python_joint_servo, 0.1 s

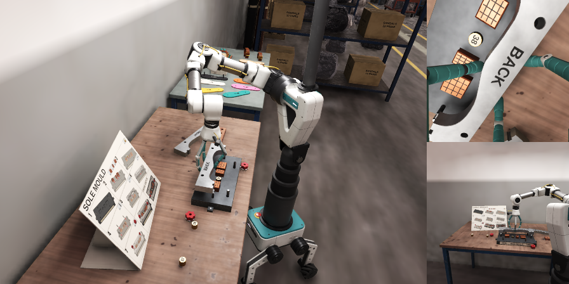R joints 115 21 -110 100 -74 75 -74, 468 26 93, 1 -1 -100, 85 -53 1, 64, tips 0 -28 197, 37 23 200, -36 23 200. Torso joints 283. Base. Camera 876 993 900, -34 -77 -55, -93 36 7
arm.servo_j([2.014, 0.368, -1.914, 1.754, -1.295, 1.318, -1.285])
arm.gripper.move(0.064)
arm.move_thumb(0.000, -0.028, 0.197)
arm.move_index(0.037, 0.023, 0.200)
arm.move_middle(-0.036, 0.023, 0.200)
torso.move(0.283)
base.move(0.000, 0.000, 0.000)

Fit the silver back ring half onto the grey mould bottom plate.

arm.servo_j([2.003, 0.367, -1.919, 1.757, -1.305, 1.309, -1.281])
arm.gripper.move(0.049)
arm.move_thumb(0.000, 0.000, 0.189)
arm.move_index(0.028, 0.000, 0.196)
arm.move_middle(-0.028, 0.001, 0.197)
